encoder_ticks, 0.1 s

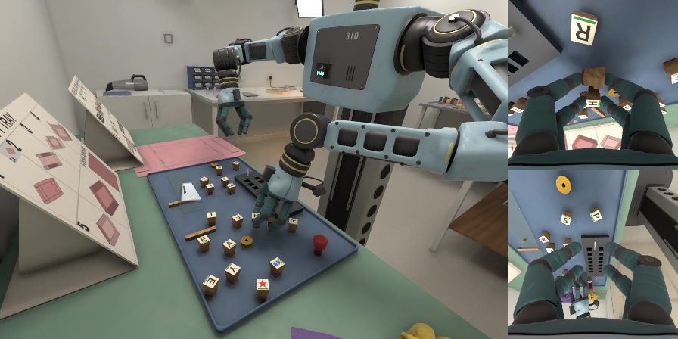R joints 64 78 -76 137 -90 70 56, 334 -180 152, 0 34 -94, -100 0 0, 30, tips 19 -23 131, 19 23 131, -19 23 131, -19 -23 131. L joints 46 53 -74 122 -135 70 129, 419 134 47, 30 -17 -94, 50 87 0, 22, tips 18 19 130, 19 -20 130, -19 -15 129, -19 15 129. Torso joints 727. Base. Camera 671 471 374, -49 -75 -44, -85 52 6
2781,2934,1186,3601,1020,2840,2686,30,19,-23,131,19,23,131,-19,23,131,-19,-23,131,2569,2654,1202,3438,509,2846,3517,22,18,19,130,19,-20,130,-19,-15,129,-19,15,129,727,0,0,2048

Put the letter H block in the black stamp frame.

2781,2934,1186,3602,1020,2839,2686,30,19,-23,131,19,24,131,-19,23,131,-19,-23,131,2565,2654,1200,3436,504,2842,3518,7,18,4,124,19,5,119,-19,4,120,-19,-5,120,727,0,0,2048
